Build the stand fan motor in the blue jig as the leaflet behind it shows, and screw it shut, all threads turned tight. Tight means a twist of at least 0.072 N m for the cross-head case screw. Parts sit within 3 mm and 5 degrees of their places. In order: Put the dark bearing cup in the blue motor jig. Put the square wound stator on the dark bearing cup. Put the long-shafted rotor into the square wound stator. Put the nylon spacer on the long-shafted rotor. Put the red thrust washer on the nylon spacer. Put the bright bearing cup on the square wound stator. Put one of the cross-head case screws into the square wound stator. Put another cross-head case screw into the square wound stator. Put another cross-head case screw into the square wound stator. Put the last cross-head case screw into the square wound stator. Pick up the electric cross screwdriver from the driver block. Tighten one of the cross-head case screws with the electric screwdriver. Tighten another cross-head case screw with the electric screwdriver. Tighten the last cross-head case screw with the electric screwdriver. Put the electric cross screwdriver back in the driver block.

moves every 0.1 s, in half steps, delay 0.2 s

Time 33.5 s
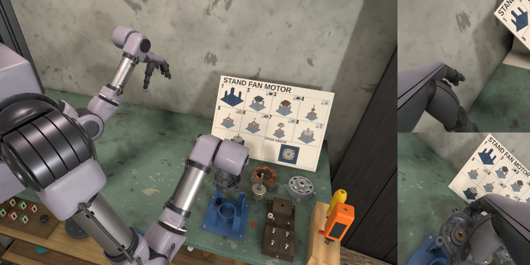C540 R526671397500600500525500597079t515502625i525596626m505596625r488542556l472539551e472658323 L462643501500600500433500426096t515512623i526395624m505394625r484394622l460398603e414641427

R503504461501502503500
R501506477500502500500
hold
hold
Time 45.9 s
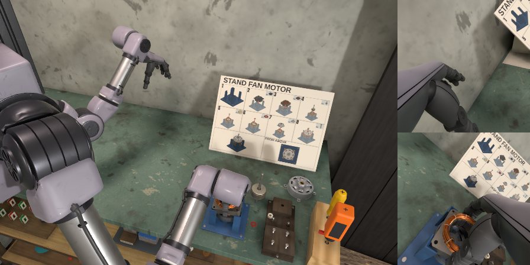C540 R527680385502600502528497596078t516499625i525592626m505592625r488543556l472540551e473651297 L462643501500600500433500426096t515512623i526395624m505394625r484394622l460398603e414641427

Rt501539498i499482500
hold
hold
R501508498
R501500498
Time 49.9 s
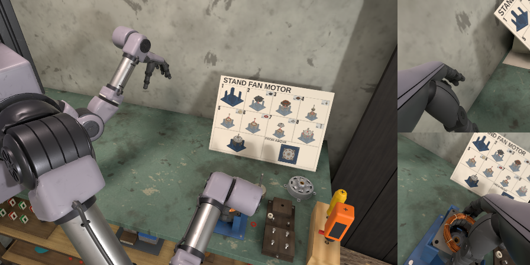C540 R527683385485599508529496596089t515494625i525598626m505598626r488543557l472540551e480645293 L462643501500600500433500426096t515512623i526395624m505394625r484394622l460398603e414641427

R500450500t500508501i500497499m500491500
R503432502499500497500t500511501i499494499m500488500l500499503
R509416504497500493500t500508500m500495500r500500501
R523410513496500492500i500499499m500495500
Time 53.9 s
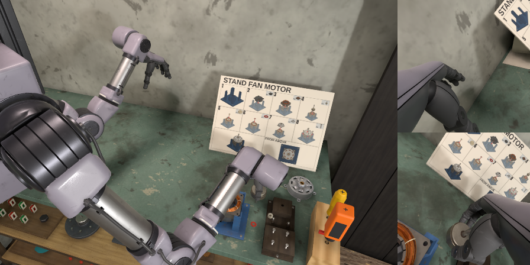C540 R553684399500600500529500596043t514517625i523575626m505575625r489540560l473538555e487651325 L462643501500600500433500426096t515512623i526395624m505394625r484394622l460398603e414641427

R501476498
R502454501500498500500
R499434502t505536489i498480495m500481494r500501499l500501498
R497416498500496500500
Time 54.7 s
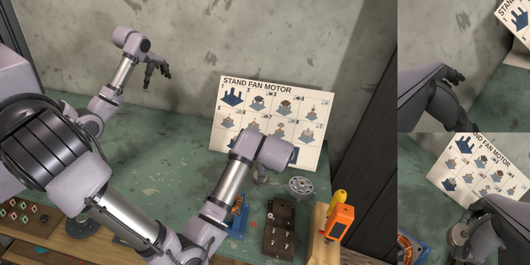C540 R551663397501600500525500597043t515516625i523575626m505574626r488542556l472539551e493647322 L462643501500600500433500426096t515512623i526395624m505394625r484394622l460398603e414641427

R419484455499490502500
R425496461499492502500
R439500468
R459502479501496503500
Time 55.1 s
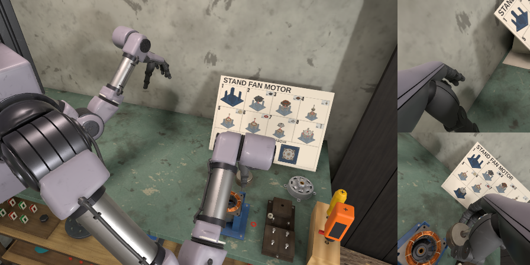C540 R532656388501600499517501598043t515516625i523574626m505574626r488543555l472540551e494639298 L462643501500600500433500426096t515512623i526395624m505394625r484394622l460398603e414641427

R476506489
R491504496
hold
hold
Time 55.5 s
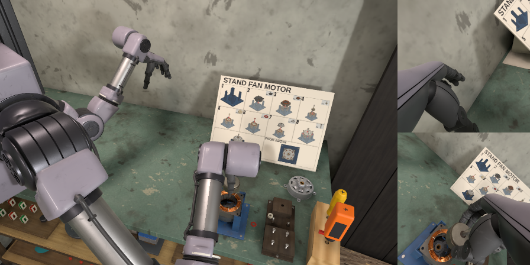C540 R526657385500600499516501599043t515516625i523574626m505574626r488543555l472540551e493635290 L462643501500600500433500426096t515512623i526395624m505394625r484394622l460398603e414641427

R500498500
R500500500
R502508504498500499500
R503520507496500499500
R501534506
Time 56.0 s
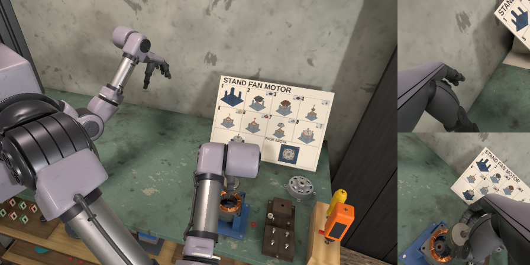C540 R526658385500600499516501599043t515516625i523574626m505574626r488543555l472540551e493634290 L462643501500600500433500426096t515512623i526395624m505394625r484394622l460398603e414641427

R499544502
R498546499
R500542500
R502532501
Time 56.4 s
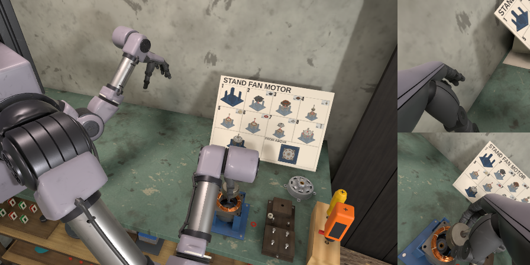C540 R527665385500600497516503599043t515516625i523574626m505574626r488543555l472540551e487643296 L462643501500600500433500426096t515512623i526395624m505394625r484394622l460398603e414641427

R500524500
R500520500
R500516500
R500508500
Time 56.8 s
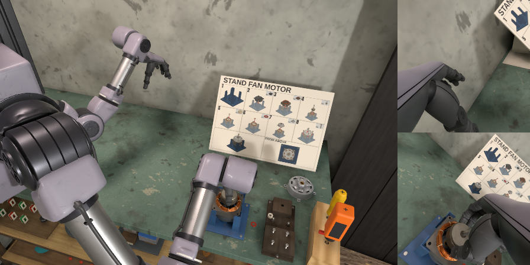C540 R526673385500600498516502599043t515516625i523574626m505574626r488543555l472540551e482647298 L462643501500600500433500426096t515512623i526395624m505394625r484394622l460398603e414641427

hold
hold
Rt503527494i499486497m500487496
Rt501509499i500495499m500495499
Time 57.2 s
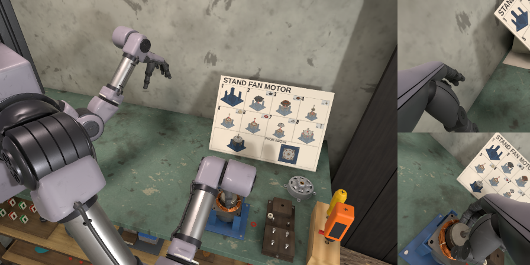C540 R526675385500600498515502599043t515516625i523574625m505574625r488543555l472540551e480648298 L462643501500600500433500426096t515512623i526395624m505394625r484394622l460398603e414641427

Rt500499500i500501500m500501500
hold
Ri500501500
Rt500499500i500502500m500502500r500500501
Rt500497500i500505500m500505500r500499503l500499503
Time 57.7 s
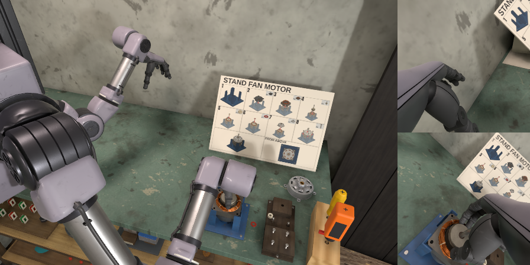C540 R526675385500600498515502599046t515514625i523575625m505575625r488543555l472540551e480648298 L462643501500600500433500426096t515512623i526395624m505394625r484394622l460398603e414641427

Rt500495500i501508500m500508500r500498506l501498505
Rt500495500i501508500m500508500r500497507l501498507
Rm500507500r500498506
Ri500502500m500505500r500500505l500500504
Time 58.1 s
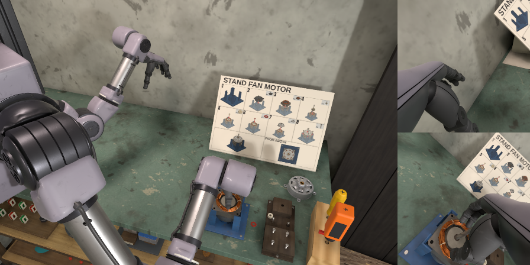C540 R526675385500600498516502599052t515512625i523580625m505579625r488542558l473539553e480648298 L462643501500600500433500426096t515512623i526395624m505394625r484394622l460398603e414641427

R502498501m500504500l500500502
R500490500
R500478500m500499500
R508468498m500498500
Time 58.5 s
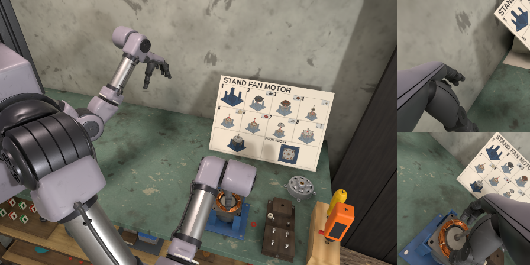C540 R526675385500600498516502599062t515509625i524585625m505586625r489540565l473538559e480648298 L462643501500600500433500426096t515512623i526395624m505394625r484394622l460398603e414641427

R518464495m500497500
R523474491
R523488491m500499500
R514498497
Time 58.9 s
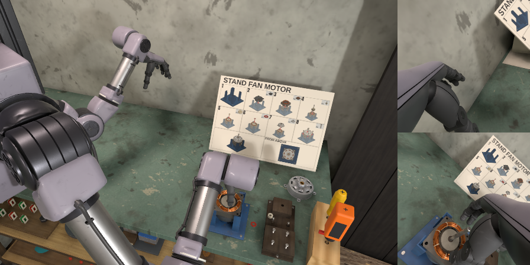C540 R529668385500600497515503599061t515509625i524585625m505585625r489540566l473538559e488642295 L462643501500600500433500426096t515512623i526395624m505394625r484394622l460398603e414641427

hold
hold
hold
hold
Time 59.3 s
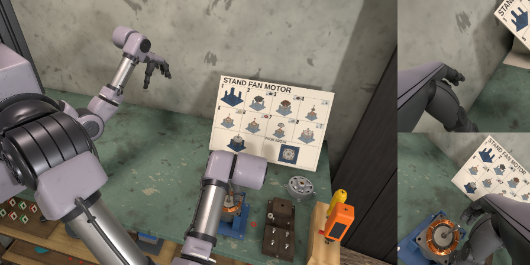C540 R531667384500600498515502599061t515509625i524585625m505584625r489540566l473538559e489641294 L462643501500600500433500426096t515512623i526395624m505394625r484394622l460398603e414641427

Rt500498500i500503501m500495498
Rt500492500i501510501m500481489
Rt500485500i501514501m500463470
Rt501482499i502515499m500466456
Rt501487498i501510498m500480462
hold
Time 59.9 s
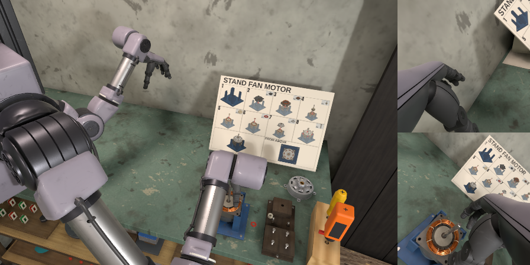C540 R531667384500600497516502599064t514498625i525598627m505555605r489540566l473538559e489641294 L462643501500600500433500426096t515512623i526395624m505394625r484394622l460398603e414641427

Rm500499492
hold
R503500499500502500500t500505501i500498500m500500499
R510504500498510499500t500508501i500495501
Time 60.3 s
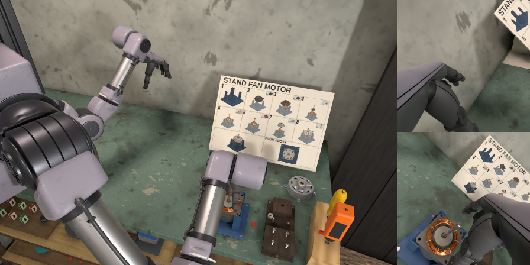C540 R531667384500600497516502599070t515488623i526604625m505543575r489540566l473538559e489641294 L462643501500600500433500426096t515512623i526395624m505394625r484394622l460398603e414641427

R520508499498518499500t499511501i499492501
R527512499498526499500t500511500i499491500
R530512499497534498500t500511495i499489499
R529512500497536498500t500511490i499490494
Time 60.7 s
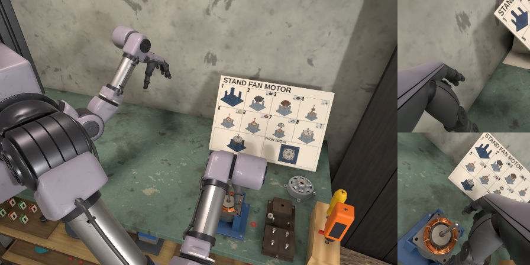C540 R534668384500600497525503597057t515498624i525598626m505543574r489540566l473538559e487643297 L462643501500600500433500426096t515512623i526395624m505394625r484394622l460398603e414641427

R527510499497538498500t500510486i499490490
R526508498495536497500t500510488i499490487
R524510500495538497500t500510493i499490489
R523508501497538498500t500511497i499490494
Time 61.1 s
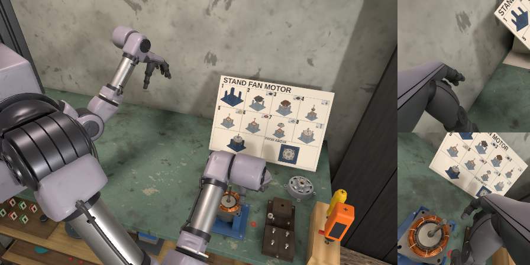C540 R540671384500600495547505588038t515511615i524584620m505543574r489540566l473538559e484648302 L462643501500600500433500426096t515512623i526395624m505394625r484394622l460398603e414641427

R523508499497536498500t500507499i499490498
R523508499495536497500t500504500i499495500
R520508499495536497500i499495500
R521508502497538498500i500497500
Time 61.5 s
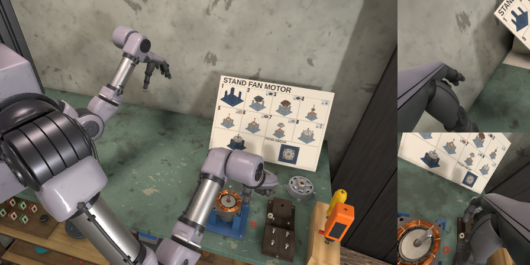C540 R545672383499600493569506572019t515523608i523572610m505543574r489540566l473538559e480653312 L462643501500600500433500426096t515512623i526395624m505394625r484394622l460398603e414641427

R520508499497536498500t500501500
R520508499495536497500t500502500
R520510499495538497500t500500499i500497499
R521510502495538497500t500504498i499494497m500500498r500500498l500500498
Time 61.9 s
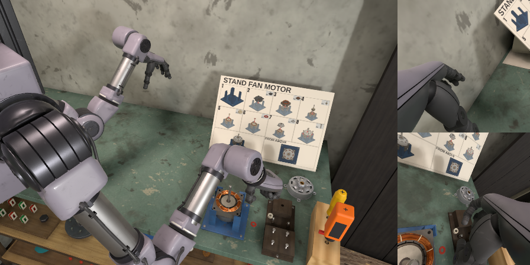C540 R549674383498600491586507551015t515525609i523567610m505543574r489540566l473538559e476656323 L462643501500600500433500426096t515512623i526395624m505394625r484394622l460398603e414641427

R520510499495538497500t500501500i500501500m500501500r500499500l500500501
R517512500497536498500i500502501l500500501
R517514500497536498500m500500501r500500501
R519516501497536498500
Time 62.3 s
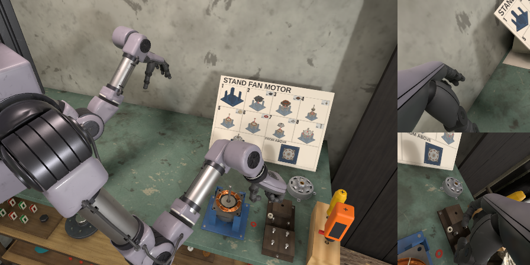C540 R554676383497599488597506524011t516528607i522563608m505543573r489540565l473538558e475657333 L462643501500600500433500426096t515512623i526395624m505394625r484394622l460398603e414641427

R519516501495538497500
R516518498495536497500
R513518499497536498500
R513520499497536498500
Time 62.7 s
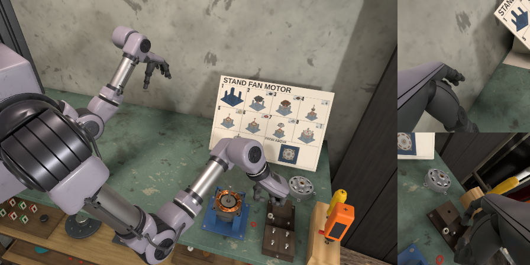C540 R558680383494599487600505493013t515527608i523566610m505544574r489540566l473538560e476656343 L462643501500600500433500426096t515512623i526395624m505394625r484394622l460398603e414641427

R513524499497536498500
R510526500497536498500
R509530501497538498500
R507532500497536498500
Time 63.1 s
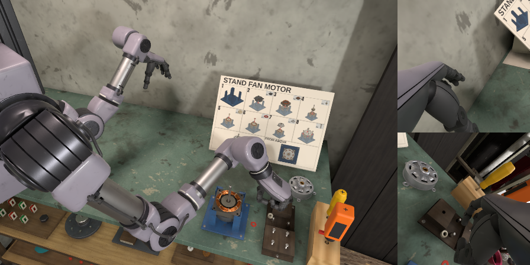C540 R560684382492599487595503470013t515527608i523566610m505544574r489540566l473538560e477654348 L462643501500600500433500426096t515512623i526395624m505394625r484394622l460398603e414641427

R506536499496534499500
R503534499496524499500
R499526502498512499500
R499516502
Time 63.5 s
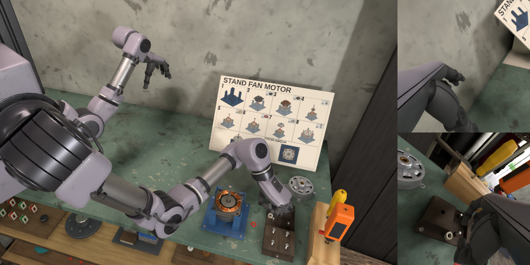C540 R562691382490599486584501445013t515527608i523566610m505544574r489540566l473538560e480651354 L462643501500600500433500426096t515512623i526395624m505394625r484394622l460398603e414641427

R500506500
hold
hold
R501506498
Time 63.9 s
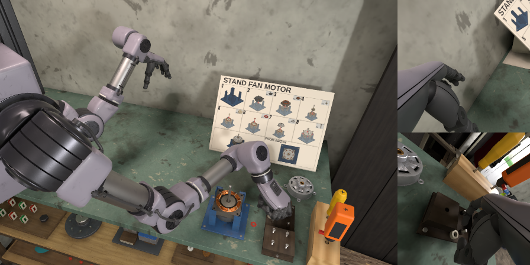C540 R562695383489598486581500441013t515527608i523566610m505544574r489540566l473538560e480651356 L462643501500600500433500426096t515512623i526395624m505394625r484394622l460398603e414641427

R501512498
R500518500
R500522500t500503500i500498500
R500520500t500506500i500495500
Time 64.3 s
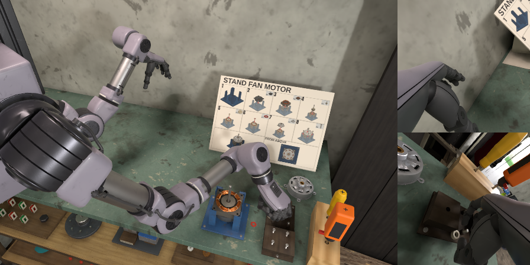C540 R562696382489598486581500441013t515527608i523566610m505544574r489540566l473538560e480651356 L462643501500600500433500426096t515512623i526395624m505394625r484394622l460398603e414641427

R500514500
R500508500i500495500
R500502500500502500500i500495500
Rt500501500i500495500
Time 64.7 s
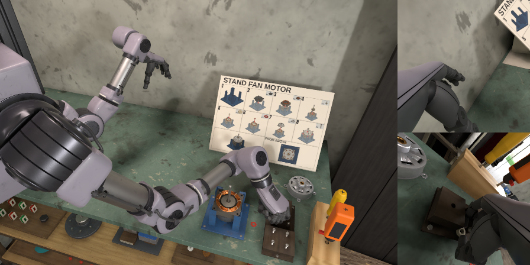C540 R562700382489598486581500441005t515532608i522561610m505544574r489540566l473538560e480651356 L462643501500600500433500426096t515512623i526395624m505394625r484394622l460398603e414641427

Rt500498499i500499499
Rt501502498i500498498m500500498r500500498l500500498
Rm500500497r500500497
Rt501505499i500496499m500500497l500500497
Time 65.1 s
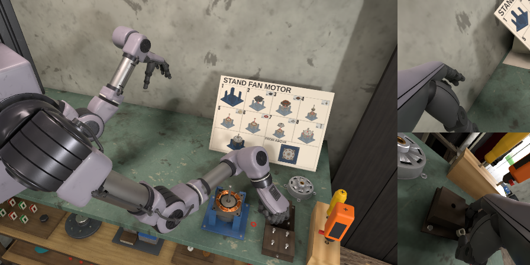C540 R562700382489598486580500440005t515531608i522558610m505543574r489540566l473538560e480651356 L462643501500600500433500426096t515512623i526395624m505394625r484394622l460398603e414641427

Rm500500497r500500497
Rt500504499m500500497r500500497l500500498
Rt500504499i500496498m500500497l500500498
Rt500503499i500497499m500500497r500501497l500500498
